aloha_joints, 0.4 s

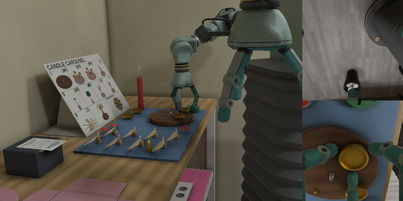R joints 75 94 -99 120 -123 82 63, 283 -485 51, -1 2 -100, -50 87 3, 52, tips 0 -33 146, 30 17 146, -29 17 146. L joints 93 64 -71 132 -123 132 -68, 347 289 255, 0 0 -100, 0 -100 0, 142, tips 0 82 147, 71 -41 147, -71 -41 147. Torso joints 422. Base. Camera 590 781 389, -13 -96 -23, -99 15 -4
[1.615, 1.110, -1.245, 2.300, -2.151, 2.305, -1.187, 1.00, 0.000, 0.082, 0.147, 0.071, -0.041, 0.147, -0.071, -0.041, 0.147, 1.315, 1.646, -1.721, 2.094, -2.150, 1.436, 1.108, 0.37, 0.000, -0.033, 0.146, 0.030, 0.017, 0.146, -0.029, 0.017, 0.146, 0.422, 0.000, 0.000, 0.000]

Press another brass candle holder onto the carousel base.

[1.615, 1.111, -1.245, 2.300, -2.150, 2.305, -1.187, 1.00, 0.000, 0.082, 0.147, 0.071, -0.041, 0.147, -0.071, -0.041, 0.147, 1.332, 1.659, -1.689, 2.102, -2.144, 1.491, 1.071, 0.39, 0.000, -0.035, 0.146, 0.031, 0.018, 0.146, -0.031, 0.018, 0.147, 0.422, 0.000, 0.000, 0.000]
